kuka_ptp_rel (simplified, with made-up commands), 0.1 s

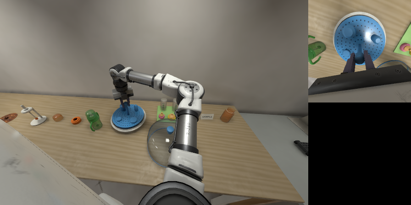R joints -3 103 -89 89 -77 91 -137, 607 417 148, 0 0 -100, 76 -65 0, 25. Torso joints 614. Base. Head 26 41. Camera 246 37 594, 68 33 -65, 44 -90 0

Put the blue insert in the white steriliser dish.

PTP_REL {A1 -0.13, A2 -0.51, A3 -0.52, A4 0.06, A5 -0.49, A6 -0.52, A7 0.08}
GRIP(19.0)
